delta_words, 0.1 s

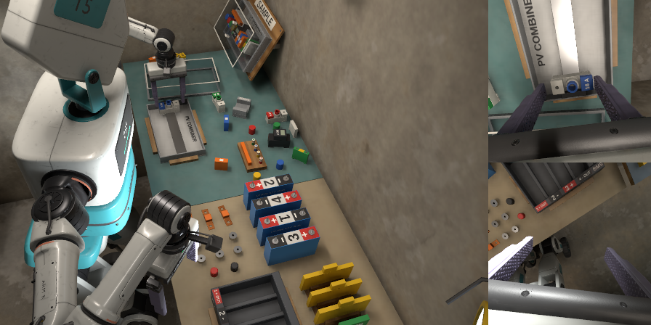R -94 919 467, 0 100 0, -40 0 -92, 128. L -212 1122 1292, 0 100 0, -95 0 -30, 85. Base. Camera 1187, 4 75 66, 100 -6 0

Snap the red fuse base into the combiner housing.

R right 0 L right 28 up 22 near 1 tipaway 0 open 12 B500500500
